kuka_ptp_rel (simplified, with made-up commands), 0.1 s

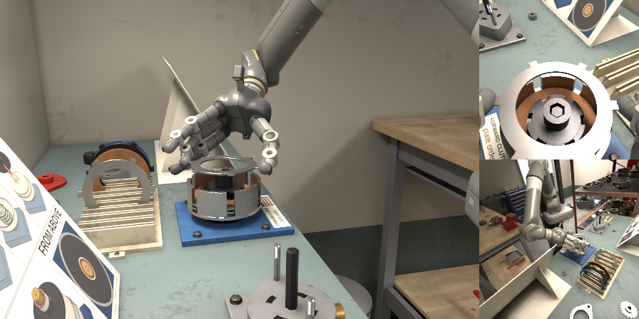R joints 26 37 -10 99 23 106 -86, 569 -73 114, 13 85 -50, 99 -15 1, 126, tips 0 -78 176, 30 95 176, 0 71 178, -30 102 174. Torso joints 690. Base. Camera 424 640 332, 16 -95 -29, -99 -16 -2

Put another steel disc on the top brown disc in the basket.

PTP_REL {A1 0.00, A2 0.07, A3 0.01, A4 -0.06, A5 0.02, A6 -0.01, A7 0.01}
GRIP(110.8)
